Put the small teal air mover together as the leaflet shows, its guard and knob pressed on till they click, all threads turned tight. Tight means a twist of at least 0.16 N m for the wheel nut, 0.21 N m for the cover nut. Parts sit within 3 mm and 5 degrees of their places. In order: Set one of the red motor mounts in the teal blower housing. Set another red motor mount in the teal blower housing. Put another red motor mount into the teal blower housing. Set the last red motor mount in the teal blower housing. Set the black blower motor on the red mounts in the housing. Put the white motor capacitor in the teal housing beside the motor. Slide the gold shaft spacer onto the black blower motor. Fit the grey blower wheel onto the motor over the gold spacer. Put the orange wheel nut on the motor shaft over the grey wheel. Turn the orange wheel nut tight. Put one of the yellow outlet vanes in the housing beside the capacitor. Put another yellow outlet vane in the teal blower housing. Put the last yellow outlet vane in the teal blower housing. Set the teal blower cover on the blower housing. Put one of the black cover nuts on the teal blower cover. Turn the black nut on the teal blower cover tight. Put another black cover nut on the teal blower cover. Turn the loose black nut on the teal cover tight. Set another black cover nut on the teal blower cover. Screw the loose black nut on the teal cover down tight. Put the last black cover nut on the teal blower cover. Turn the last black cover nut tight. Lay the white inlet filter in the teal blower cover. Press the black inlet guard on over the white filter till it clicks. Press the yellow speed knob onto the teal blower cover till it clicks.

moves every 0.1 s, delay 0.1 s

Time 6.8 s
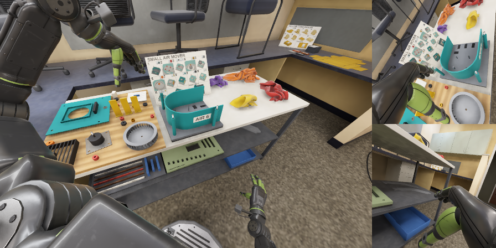C544 R584692313497574567561448560096t515488623i521606624m504606625r487607622l472604602e561632205 L450547359500600499457499410096t515512623i521394624m504394625r487393622l472396602e389546308 E525544

R494574402478513536500
R489558407481514533500
R486545413484514529500
R485534420487513526500e487491472
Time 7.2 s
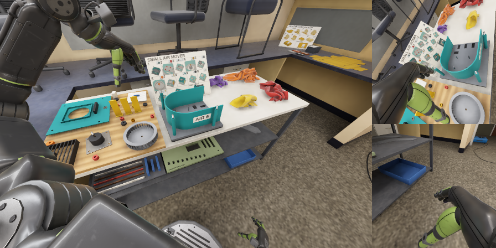C544 R579722272467582547585506552096t515488623i521606624m504606625r487607622l472604602e558629189 L449547359500600499457499410096t515512623i521394624m504394625r487393622l472396602e389546308 E525544

R487524429489513523500e489491476
R487517439491512520500e490491480
R489512448493510517500e494492483
R491507458495509513500
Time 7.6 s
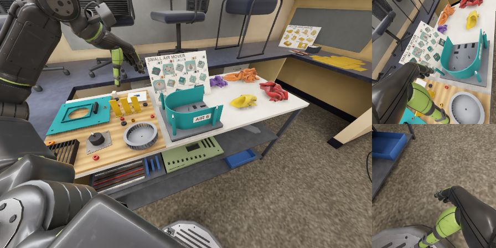C544 R573731243449575543586540532096t515488623i521606624m504606625r487607622l472604602e554625178 L449547359500600499457499410096t515512623i521394624m504394625r487393622l472396602e389546308 E525544

R494504468496507510500
R496502478497505507500
R498501487498503504500
R499501494
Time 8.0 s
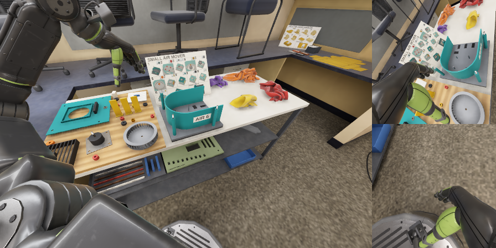C544 R570732230444569545582553521096t515488623i521606624m504606625r487607622l472604602e552623173 L449547359500600499457499410096t515512623i521394624m504394625r487393622l472396602e389546308 E525544

hold
hold
hold
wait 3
R502499501
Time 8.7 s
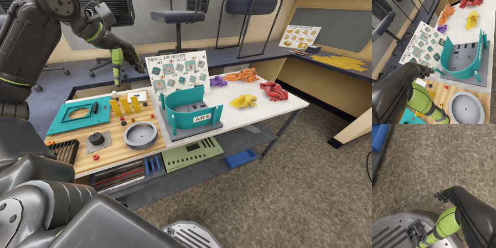C544 R570732229443569544582553521096t515488623i521606624m504606625r487607622l472604602e552622172 L449547359500600499457499410096t515512623i521394624m504394625r487393622l472396602e389546308 E525544

hold
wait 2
R500500500
Li501500500r500505501
Lm501500500r500528499l501515506
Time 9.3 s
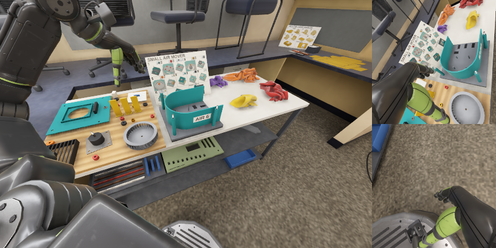C544 R570732230443569544582553521096t515488623i521606624m504606625r487607622l472604602e552622172 L449547359500600499457499410096t515512623i521394624m504394625r487393622l472396602e389546308 E525544

Li502500500m502500500r501560478l505546502
Lr502560452l507564478
Lr504536447l506549454
Ll503521458
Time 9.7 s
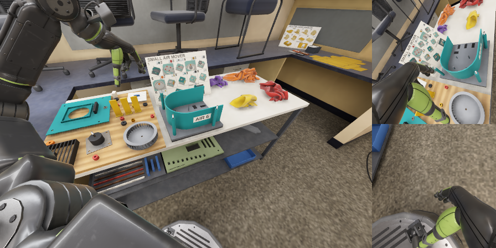C544 R570732230443569544582553521096t515488623i521606624m504606625r487607622l472604602e552622172 L449547359500600499457499410096t515512623i523394624m506394625r490458589l477453595e389546308 E525544

Li501500500l500500478
Ll500498493
L501499501r500500499
L500497504501499499500l501500498
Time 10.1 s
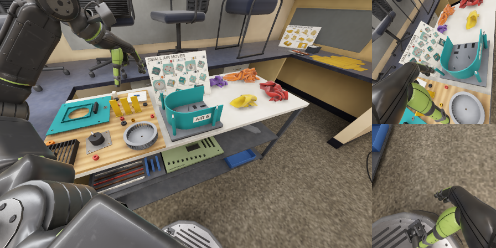C544 R570732230443569544582553521096t515488623i521606624m504606625r487607622l472604602e552622172 L449547359500600499457499410096t515512623i524395624m506394625r490460567l478461561e389546308 E525544

L499493512502497498500
L496488521504495497500
L492484529506493496500l500500499
L487481536507490495500e508501510
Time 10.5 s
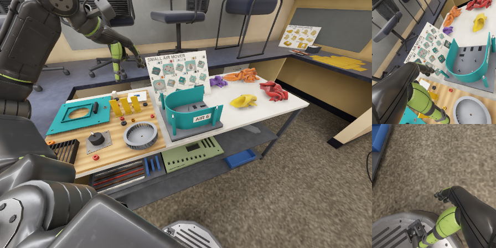C544 R570732230443569544582553521096t515488623i521606624m504606625r487607622l472604602e552622172 L448544365504600504462505408096t515512623i524395624m506394625r490460566l479461560e390546309 E525544

L482479543508488495500
L478479548508486494500
L471480551509484494500e512501513
L464485553508482494500e515504516
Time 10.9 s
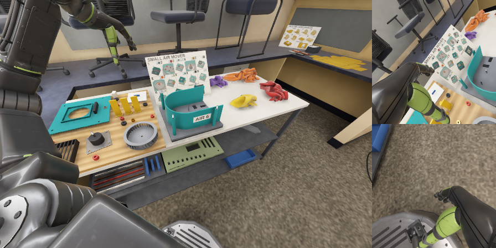C544 R570732230443569544582553521096t515488623i521606624m504606625r487607622l472604602e552622172 L441536381510599514478516404096t515512623i524394624m506394625r490460566l479461559e394546314 E525544

L459494552506481495500e514505514
L455503550504480496500e514505513
L452514546501479497500e516508514
L451525541499480498500e517510515
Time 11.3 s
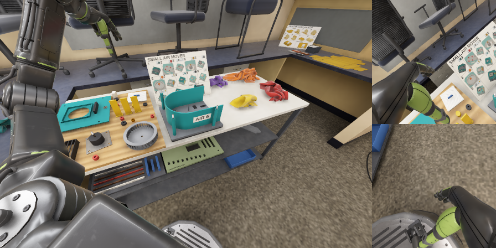C544 R570732230443569544582553521096t515488623i521606624m504606625r487607622l472604602e552622172 L421534406512596525510524403096t515512623i524394624m506394625r490460566l479461559e400547320 E525544

L453535535496481500500e516510512
L456544528494482501500e514510510
L461550521492484502500e514511509
L466553514491487503500e513512509
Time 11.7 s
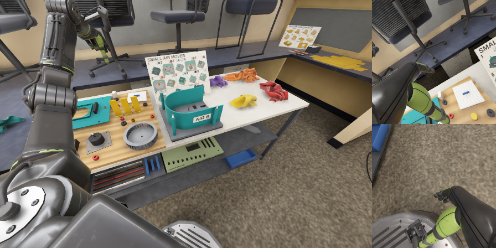C544 R570732229443569544582553521096t515488623i521606624m504606625r487607622l472604602e552622172 L400551419508598520535516408096t515512623i524394624m506394625r490460566l479461559e407551325 E525544

L473552508490489503500e512510507
L479548503491491503500e511510507
L484542500491493503500e509509504
Re499500501 L489533498493495503500e507507503
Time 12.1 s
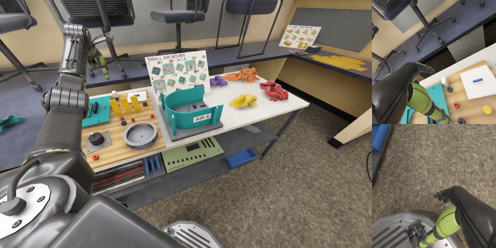C544 R570732229443569544582553521096t515488623i521606624m504606625r487607622l472604602e553622172 L389572422503600507548504413096t515512623i524394624m506394625r490460566l479461559e413555329 E525544

L493522497495497503500e504505503
L497511499e502503502
hold
L501499500500500500500
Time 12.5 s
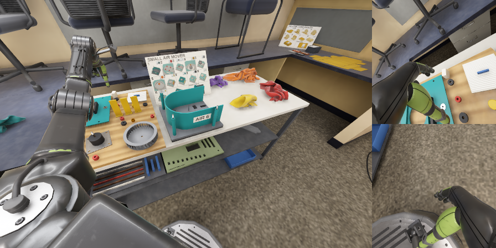C544 R570732229443570544582553521096t515488623i521606624m504606625r487607622l472604602e552622172 L386581421500600500551500414096t515512623i524394624m506394625r490460566l479461559e415557330 E525544

hold
hold
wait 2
L502498499
L503497499
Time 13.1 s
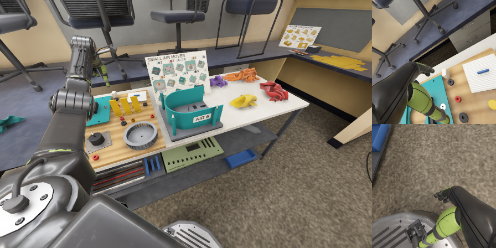C544 R570732229443569544582553521096t515488623i521606624m504606625r487607622l472604602e552622172 L386581421500600500551500414096t515512623i524394624m506394625r490460566l479461559e415557330 E525544

hold
L501499500
hold
Lt500498501i500503501m500502500
L501501500t500488501i500515501m500512500
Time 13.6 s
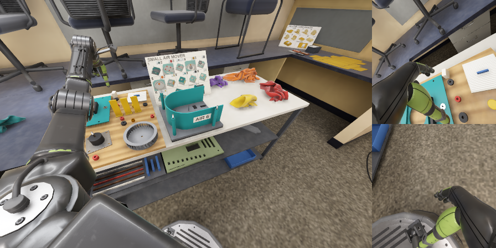C544 R570732229443569544582553521096t515488623i521606624m504606625r487607622l472604602e552622172 L386581421500600500551500414096t515512623i524395624m506394625r490460566l479461559e415557330 E525544

L502503500t500489501
L502505500t500486501i500512500m500512500
L501507500t500488500i500510500m500512500
L501509500500499500500t500488500i500512500m500512500
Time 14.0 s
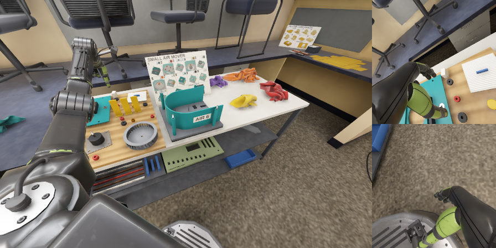C544 R570732229443569544582553521096t515488623i521606624m504606625r487607622l472604602e552622172 L387582421500600500551500414078t515500624i524410625m506406625r490460566l479461559e415559330 E525544

L502510500t500488500i500511500m500512500
L502512500t500489500i500511500m500512500
L501514500t500490500i500505500m500510500
L501516499t500498500i500504500m500505500
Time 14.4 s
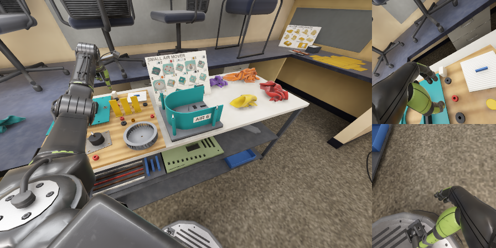C544 R570732229443569544582553521096t515488623i521606624m504606625r487607622l472604602e552622172 L387588421500600500552500415046t515484625i524424626m506423625r490460566l479461559e414562329 E525544

L501517499t500498500i500502500m500503500
L501518500t500498499i500503499
L501519500t500499500i500501500
L501519500t500496499i500502499m500502499
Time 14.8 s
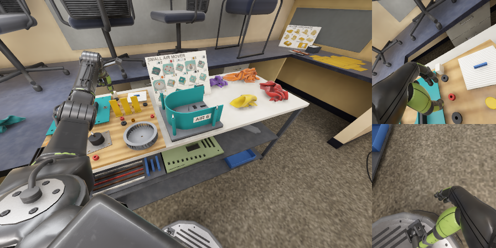C544 R570732229443570544582553521096t515488623i521606624m504606625r487607622l472604602e552622172 L387595421500600500552500415039t515481624i524427625m506427625r490460566l479461559e413566328 E525544

L501519500t500499500i500499500m501500500
L501518500
L501516500
L501514500
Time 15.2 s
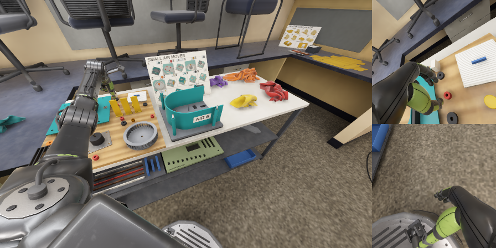C544 R570732229443570544582553521096t515488623i521606624m504606625r487607622l472604602e552622172 L387604421500600500552500415036t515479624i524428625m507427625r490460566l479461559e413571327 E525544

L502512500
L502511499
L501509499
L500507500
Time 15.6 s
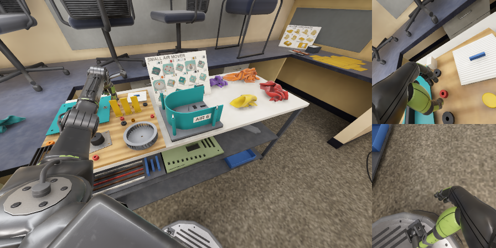C544 R570732229443569544582553521096t515488623i521606624m504606625r487607622l472604602e552622172 L387610421500600500552500415037t515479624i524427625m507427625r490460566l479461559e412573326 E525544

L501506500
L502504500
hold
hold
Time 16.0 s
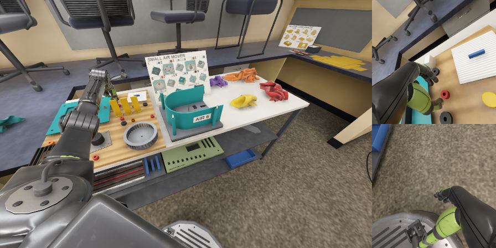C544 R570732229443569544582553521096t515488623i521606624m504606625r487607622l472604602e552622172 L387612421500600500552500415037t515479624i524427625m507427625r490460566l479461559e413574325 E525544

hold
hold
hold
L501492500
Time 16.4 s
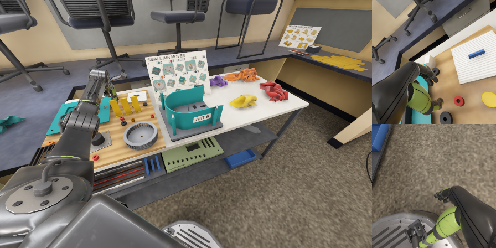C544 R570732229443569544582553521096t515488623i521606624m504606625r487607622l472604602e552622172 L387612421500600500552500415037t515479624i524427625m507427625r490460566l479461559e413575325 E525544

L502484499
L511480497
L520482494
L526494492
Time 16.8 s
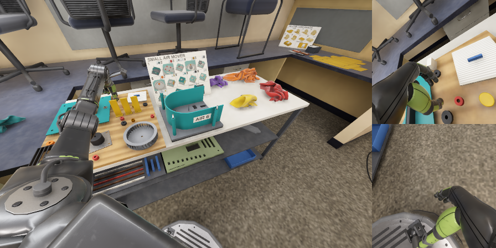C544 R570732229443569544582553521096t515488623i521606624m504606625r487607622l472604602e552622172 L390606420500600500552501415037t515479624i524427625m507427625r490460566l479461559e412574325 E525544

L526507492
L517516495
L507516498
L502510500
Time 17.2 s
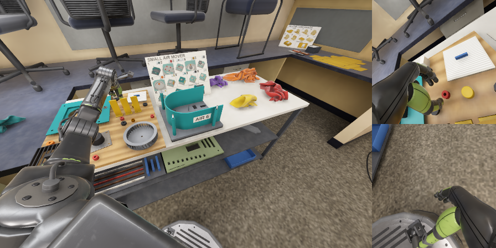C544 R570732229443569544582553521096t515488623i521606624m504606625r487607622l472604602e552622172 L398609417499600500552501415037t515479624i524427625m507427625r490460566l479461559e410579323 E525544

hold
hold
hold
L501508500
L501517500500500499500
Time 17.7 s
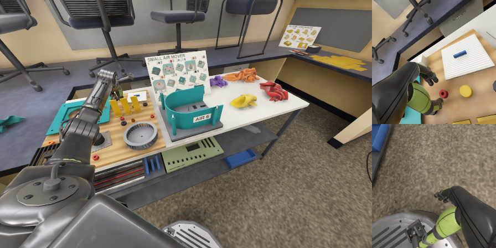C544 R570732229443569544582553521096t515488623i521606624m504606625r487607622l472604602e552622172 L398611417500600500552500415037t515479624i524427625m507427625r490460566l479461559e411580322 E525544

L501519500
L501516500t500496500i500504500m500505500
L501512500
L501508500t500496500i500504500m500505500
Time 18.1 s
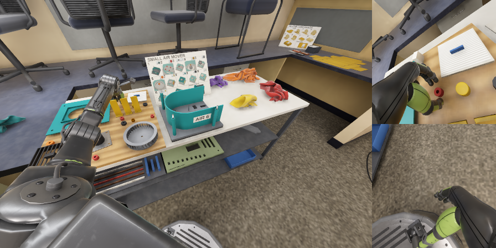C544 R570732229443570544582553521096t515488623i521606624m504606625r487607622l472604602e552622172 L398618417501600500552500415037t515479624i524427625m507427625r490460566l479461559e411583321 E525544

L501504500t500497500i500504500m500505500
Lt500497500i500504500m500505500
Lt500497500i500504500m500505500
Lt500496500i500504500m500505500
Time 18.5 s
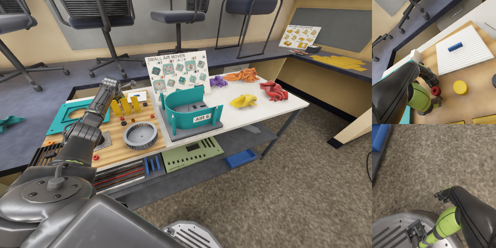C544 R570732229443569544582553521096t515488623i521606624m504606625r487607622l472604602e552622172 L398621418501600500552500415026t515475624i524433625m507434625r490460566l479461559e411584321 E525544

Lt500496500i500504500m500505500
Lt500496500i500504500m500505500
Lt499498500i500504500
Lt499500500i500504501m499500500
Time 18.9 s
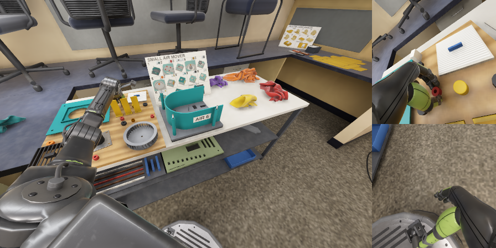C544 R570732230443569544582553521096t515488623i521606624m504606625r487607622l472604602e552622172 L398621418501600500552500415019t516472624i524438625m507440626r490460566l479461559e411584321 E525544

Li500504500
L501500500i500505500
Li500507500
Lt500495499i499502499m500503499
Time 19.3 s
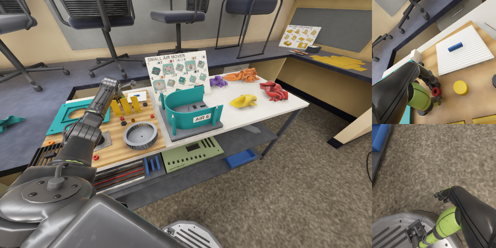C544 R570732230443569544582553521096t515488623i521606624m504606625r487607622l472604602e552622172 L398621418501600500552500415016t515473625i524442626m506440626r490460566l479461559e411584321 E525544

Lt501490498i499503498m500505498r500500498l500500499
Lt502485496i498504497m500506497r500500497l501500497
hold
L501498501i499506498m500506498r500500497
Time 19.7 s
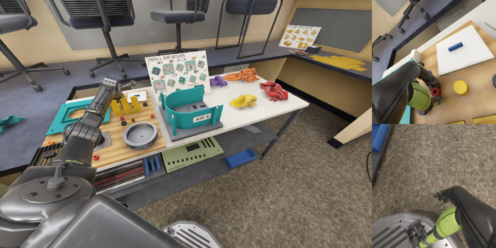C544 R570732230443569544582553521096t515488623i521606624m504606625r487607622l472604602e552622172 L398621418501600500552500415014t515472624i524444625m506441625r490460565l479461559e411584321 E525544

L501491501r500500497l501500498
L501481500l500500498
L501469500m500507497r500500497l500500498e496487503
L501463500r500500497l500500498
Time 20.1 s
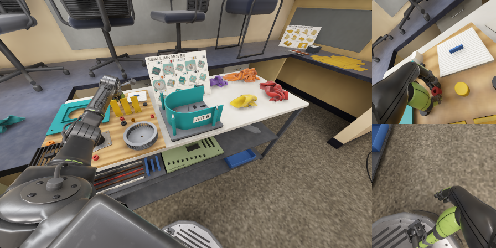C544 R570732229443570544582553521096t515488623i521606624m504606625r487607622l472604602e552622172 L398618418500600500552500415013t516470624i524444625m506441626r491460561l479461555e411583321 E525544

L501466500
L501474499i498506498r500499498l500499498
L501485500
hold
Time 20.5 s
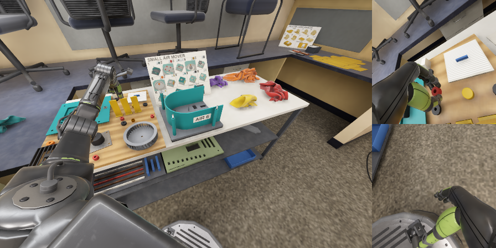C544 R570732229443569544582553521096t515488623i521606624m504606625r487607622l472604602e552623172 L398604417501600500552500415013t516470624i524444625m506441626r491460559l479460553e410577323 E525544

Lr499499498l500499499
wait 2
Lr500498499l500499499
R500498500 L501497500
R500494500e500494500 L501493500e499493500
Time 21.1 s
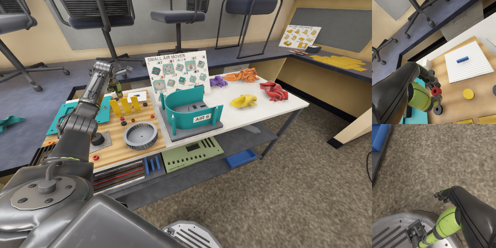C544 R570732229443569544582553521096t515488623i521606624m504606625r487607622l472604602e552623172 L398603418501600500552500415013t516470624i524443626m506441626r490459556l478459551e410577324 E525544

R501488500e500488501 L501487500e499487500
R501481500e500482500 L500480500e500481500
R500476501e501478497 L501475500e500478501
R500474500e501476496 L501473500e500477501
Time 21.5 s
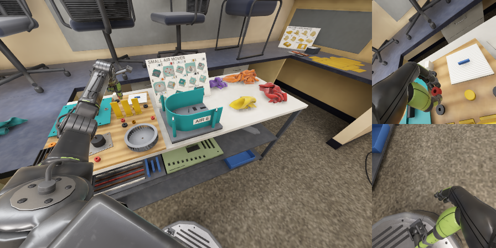C544 R570731230443569545582553521096t515488623i521606624m504606625r487607622l472604602e552622172 L398603418501600500552500415013t516470624i524443626m506441626r490457556l478458551e410576324 E525544

R500476500e501477497 L501475500e500478501
R500478500e500478499 L501477500e500479500
R500479499e500479500 L501478500e500479500
R501479500e500479500 L501478500e500479500
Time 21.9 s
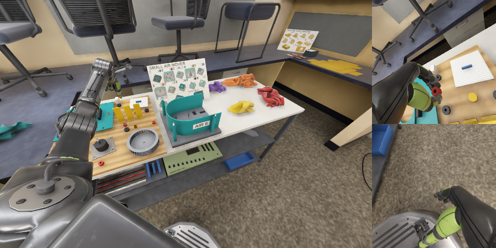C544 R570730230443570544582553521096t515488623i521606624m504606625r487607622l472604602e553620170 L398601418501600500552500415013t516470624i524443626m506441626r490457556l478458551e410574324 E525544

R501480500e500480501 L501480500e500480500
R501479500e500479500 L501479499e500480500
R500479500e500479500 L501478499e500479500
R500479500e500479500 L501478500e500479500
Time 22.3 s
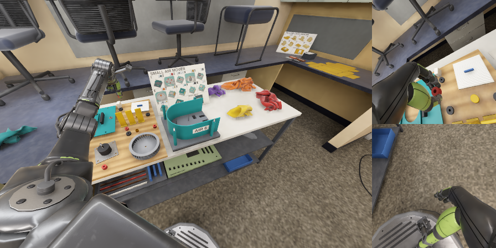C544 R570730229443570544582553521096t515488623i521606624m504606625r487607622l472604602e553621170 L398601417501600500552500415013t516470624i524443626m506441626r490457556l478458551e410576324 E525544

R500479500e500480501 L501478500e500479500
R500479500e500479501 L501478500e500479500
R500480499e499480502 L501479499e500479500
R501484500e499482506 L501483499e500481499
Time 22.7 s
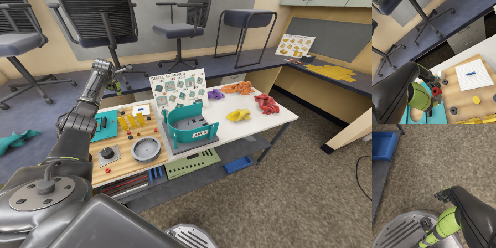C544 R570730229443570544582553521096t515488623i521606624m504606625r487607622l472604602e553621170 L398601417501600500552500415013t516470624i524443626m506441626r490457556l478458551e410576324 E525544

R501490500e499488506 L501489499e500487499
Le500495500
R500499500
hold
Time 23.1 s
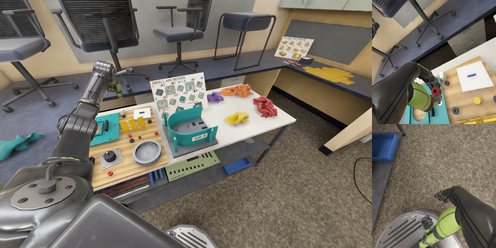C544 R570732229443569544582553521096t515488623i521606624m504606625r487607622l472604602e552623172 L398603417501600500552500415013t516470624i524443626m506441626r490457556l478458551e410577323 E525544

hold
hold
L510500499
L520502498500501500500
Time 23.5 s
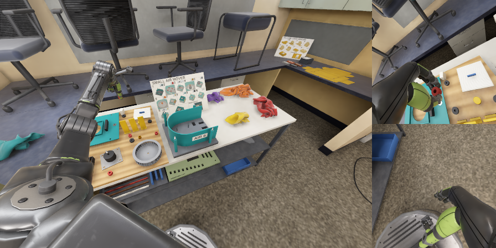C544 R570732229443570544582553521096t515488623i521606624m504606625r487607622l472604602e552622172 L398603417501600500552500415013t516470624i524443626m506441626r490457556l478458551e410577323 E525544

L533505497500503501500
L542506496500504500500
L548508495500505500500
L550507495500505500500
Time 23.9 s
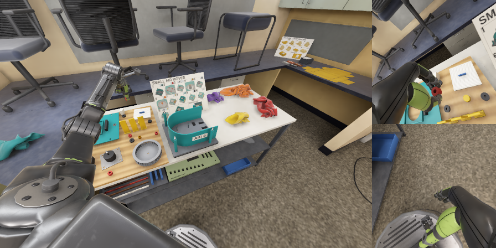C544 R570732229443570544582553521096t515488623i521606624m504606625r487607622l472604602e552622172 L411606416500600500549500413013t516470624i524443626m506441626r490457556l478458551e412581323 E525544

L551508495500505500500
L551508495500505500500
L551509495500505500500
L552509495499505500500e519507505
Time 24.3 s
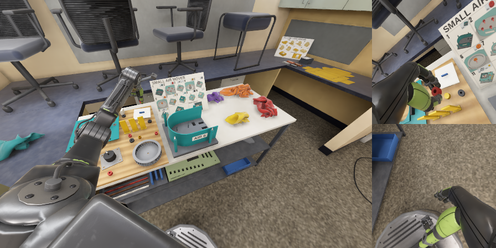C544 R570732229443570544582553521096t515488623i521606624m504606625r487607622l472604602e552622172 L432610415500600501543501410013t516470624i524443626m506441626r490457556l478458551e419586324 E525544

L552508495499505500500
L551507495500505499500
L551508495500505499500
L551508495500505500500
